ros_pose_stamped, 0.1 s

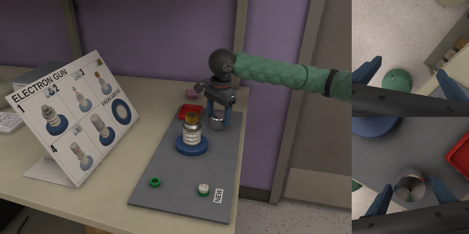R 414 -655 52, 0 0 -100, 50 -87 0, 74. L 903 -25 314, 0 0 -100, 0 -100 0, 110. Camera 647 201 557, -8 -87 -49, -99 10 -2
right_pose: {position: {x: 0.4140, y: -0.6550, z: 0.0518}, orientation: {x: 0.966, y: 0.259, z: 0.000, w: 0.000}}
right_gripper: {position: 0.0737}
left_pose: {position: {x: 0.9028, y: -0.0247, z: 0.3137}, orientation: {x: -1.000, y: 0.000, z: 0.001, w: 0.002}}
left_gripper: {position: 0.1100}

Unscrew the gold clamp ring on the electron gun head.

right_pose: {position: {x: 0.4147, y: -0.6549, z: 0.0900}, orientation: {x: 0.995, y: 0.096, z: -0.001, w: 0.000}}
right_gripper: {position: 0.0597}
left_pose: {position: {x: 0.9028, y: -0.0246, z: 0.3138}, orientation: {x: -1.000, y: 0.000, z: 0.000, w: 0.001}}
